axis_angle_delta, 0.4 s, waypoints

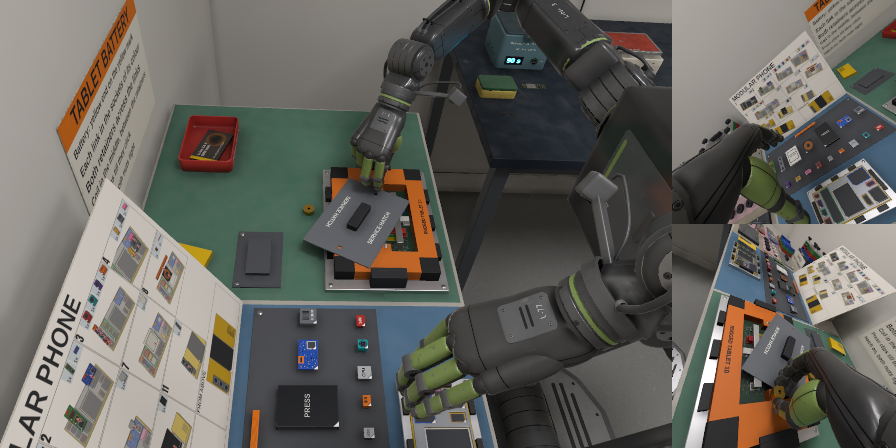R 426 -214 41, 0 0 -100, 53 85 0, 11, tips 14 33 123, 24 60 125, 5 56 124, -10 41 57, -21 40 52. L 409 295 248, 0 0 -100, -100 0 0, 96, tips 15 12 123, 21 -106 124, 4 -106 125, -13 -107 122, -28 -104 102. Base. Camera 575 534 710, -7 -68 -73, -100 3 7

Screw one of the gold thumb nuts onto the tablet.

right position: -0.1 0.0 0.0; rotation: 0.00 0.00 -1.00 29.0; gripper: 0.0; thumb: 0.4 2.4 -1.0; index: -0.3 -1.4 -0.6; middle: 0.0 -0.8 -0.4; ring: -0.1 0.1 -0.1; little: 0.0 0.1 -0.1
left position: 0.0 0.0 0.0; rotation: -0.12 -0.99 -0.04 0.1
base: 0.0 0.0 0.0
